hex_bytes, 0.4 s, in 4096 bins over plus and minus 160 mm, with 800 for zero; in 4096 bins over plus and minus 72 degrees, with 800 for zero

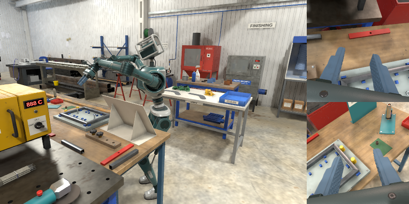R -560 223 1858, -79 52 -34, -40 0 92, 49. L -529 260 1339, -60 70 -40, -56 -1 83, 41. Base. Camera 619, 1 28 96, 100 -2 0

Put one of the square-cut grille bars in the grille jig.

8008008008008008008E78008008008008008009FB8B9864914
